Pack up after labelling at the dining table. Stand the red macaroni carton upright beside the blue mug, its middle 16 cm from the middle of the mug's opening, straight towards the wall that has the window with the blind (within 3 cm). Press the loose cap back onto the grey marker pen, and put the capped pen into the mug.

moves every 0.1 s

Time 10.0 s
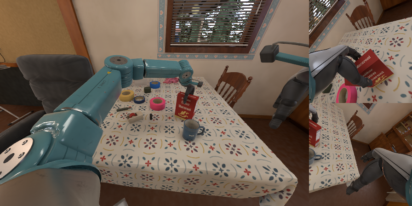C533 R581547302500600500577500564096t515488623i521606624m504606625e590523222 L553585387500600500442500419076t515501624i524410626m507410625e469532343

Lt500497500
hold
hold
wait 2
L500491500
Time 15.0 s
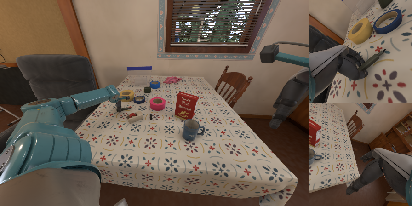C533 R581547302500600500577500564096t515488623i521606624m504606625e590523222 L435620407500600501534501406025t515472624i524433625m506432625e404562321

Lt500497500i500505500m500504500
Lt500496500i500505500m500504500
Li500505500m500504500
Lt500497500i500505500m500504500
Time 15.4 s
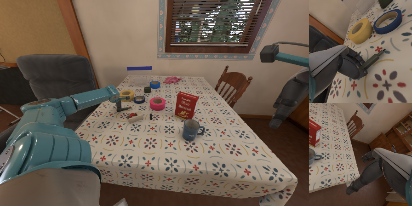C533 R581547302500600500577500564096t515488623i521606624m504606625e590523222 L435620407500600501534501406015t515469624i524439626m506438625e404562321

Lt500501500i500501500m500504500
Lm500504500
Lt500495499i499504499m500501499
Lt501482495i498510497m500505497
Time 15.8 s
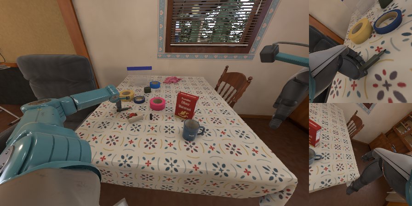C533 R581547302500600500577500564096t515488623i521606624m504606625e590523222 L435620407500600501534501406014t515470624i524440626m506441625e404562321

Lt503472490i498515495m499510495
Lt504470487i497516494m499513494
Li497516493m499514493
Lt504471487i496516493
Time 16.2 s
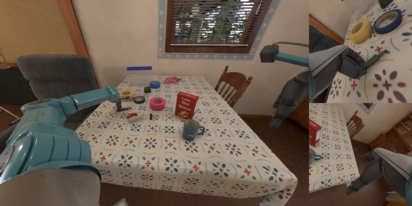C533 R581547302500600500577500564096t515488623i521606624m504606625e590523222 L435620407500600501534501406010t515466624i524442626m506441625e404562321

Li497517493
hold
hold
L500490500
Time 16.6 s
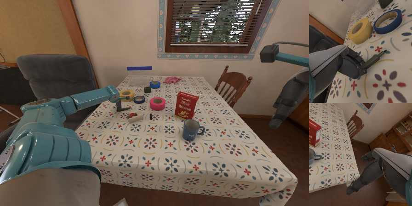C533 R581547302500600500577500564096t515488623i521606624m504606625e590523222 L435620407500600501534501406010t515466624i524442626m506441625e404562321

L500479500e498496499
L501466500500500499500
Rt500501500 L503458498499500498500
R498501502502500502500i500499500m500499500 L510453494499502495500
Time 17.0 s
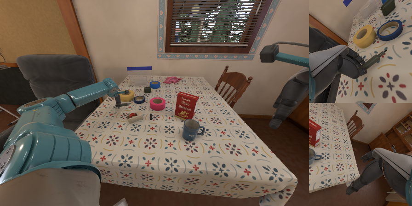C533 R581543302500600500576500564096t515488623i521606624m504606625e590519222 L434603405501600500534500406010t515466624i524442626m506441625e403557320

R495501505505500505500t500502501i500498501m500497500 L519455488500504491500
R492502507508499508500i500498501 L528466482500505486500
R490503510510498510500t500504501i500496501 L533478479499506483500
R488503513512499511500t500505501i500497501 L536486478499507482500e496508493
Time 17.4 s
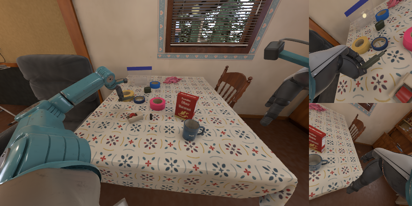C533 R578544305490599510576501566096t515490624i521603625m504604625e593522221 L446589399519598500527494404010t515466624i524442626m506441625e402561318

R486504514513499513500t500509502i500495501m500498500 L536488478499507481500
R486504514514499514500t500504500i500500499m500495500 L536489478499506481500
R486504514514498513500t500504500i500501499 L537488478499506481500
R486504514514498513500m500495500 L537489478499507481500
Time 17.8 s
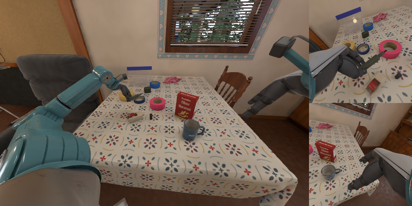C533 R571549312471591529574502567085t515498625i521595627m504600625e595533220 L463587390544589496515488402010t515466624i524442626m506441625e401569316

R486505514514499513500t500503500i500501498m500495500 L536489478500507481500
R486505514514499514500t500503500i500497498m500495500 L536489478500507481500
R485505514513498514500t500504500m500495500 L537489478499507481500e500511494
R486505514513498513500i500499499m500495500 L537489479499507481500
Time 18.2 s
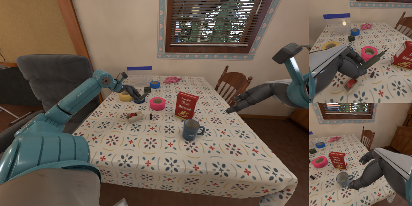C533 R565550318454577545572504569077t515501625i521592626m504594625e598543219 L479582380566574490501485401010t515466624i524442626m506441625e401574313

R486505514514499513500t500503500i500496500m500495500 L536490479499507481500
R485506514514499514500t500503500i500495500m500495500 L536490478500506481500
R485506515514498514500t500503500m500495500 L537489478500506481500
R485506515514498513500t500503500i500496500m500495500 L537489478499507481500
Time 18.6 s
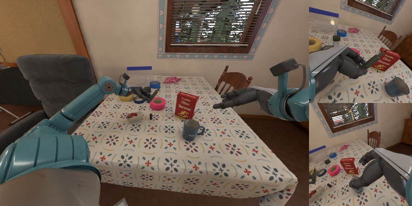C533 R558551325440556557570503571068t515505625i521588625m504588625e597555220 L495576371582554482488486402010t515466624i524442626m506441625e403580311

R485506515514499513500t500503500i500495500m500495500 L537490479499507481500
R484506515514499513500t500503500i500495500m500495500 L537491479500507481500
R485506515514499514500t500506500i500495500m500495500 L538490479500507481500e509510503
R485506515514498514500t500504500i500495500m500495500 L538490479500506481500
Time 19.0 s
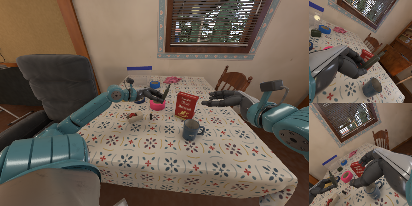C533 R552553331431535564568502573061t515507625i521583625m504583625e593569221 L510572362591533474476490403010t515466624i524442626m506441625e407585312

R485506515513498513500t500506500i500495500m500495500 L538490479500506482500
R486506514512499512500i500495500m500496500 L535491480499506483500
R488506512511500511500t500504500i500496500m500496500 L530492483499505485500
R491504509508500508500t500504500 L523494487500504489500
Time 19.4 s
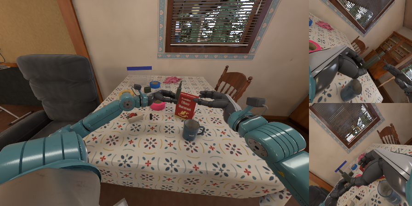C533 R545554337425507566566501575048t515514625i521577625m504577625e584581224 L527566353593507465465497406010t515466624i524442626m506441625e414590315

R494502506505500505500t500504500 L516496491500503492500
R496501503503500502500t500502500i500498500
Rt500506499i500495499m500498499 L502500499
R500500500t500502500i501500500m500501500
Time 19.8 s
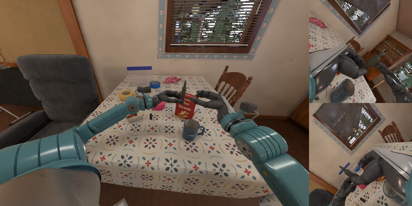C533 R543555339425500566566500575043t515517625i521575625m504575625e581585225 L531565350593500462462500407010t515466624i524442626m506441625e417593316

Ri500501500m500501500
hold
Ri500501500
R500500500500499500500
R500500502500497500500
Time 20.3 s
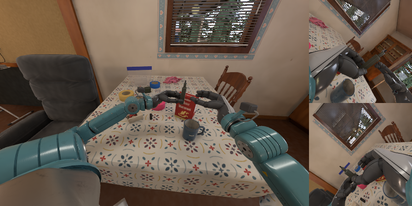C533 R543555339425500566566500575042t515519625i521575625m504576625e581584225 L531565350593500463463500407010t515466624i524442626m506441625e417593316

R501500504501494501500 Li496518492m500513494
R501501506501490501500
R500501508501487500500i500499500m500499500
R501500510501489500500
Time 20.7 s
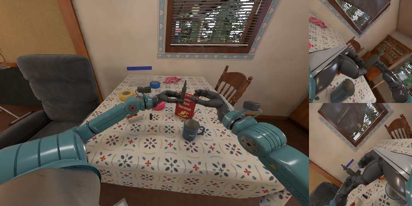C533 R542555341416499555555499584042t515519625i521575625m504576625e588570226 L531565350593500463463500407010t515466624i521441626m507441625e417593316

R502499511501492501500e503423515
R496499511501495500500t500502500e490450516
R483500512t500506499i500497500m500499500e485486515
R478500512499499500500t500503500i500498500m500498500e486507512
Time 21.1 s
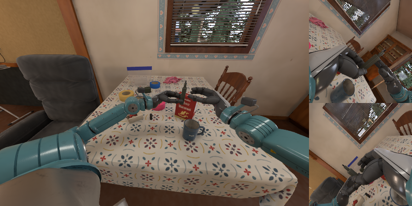C533 R539551345412498547547497588039t515520625i521574625m504575625e587545233 L530561350593500463463500407010t515466624i521441626m507441625e417589314

R480500510t500504499i500498500m500499500
R488500507t500509498i500494499m500497499
R494501503t500501500i500499500m499500500
Rt500504500i500497500m500498500
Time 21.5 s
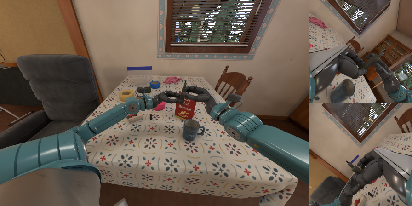C533 R534555349412498547547498588028t516527623i521569625m504572625e583552236 L531565350593500463463500407010t515466624i521441626m507441625e417593316

Rt500495501i500502501
Rt500502500i500496500m500496500
Rt500502500i500495500m500496500
Rm500496501
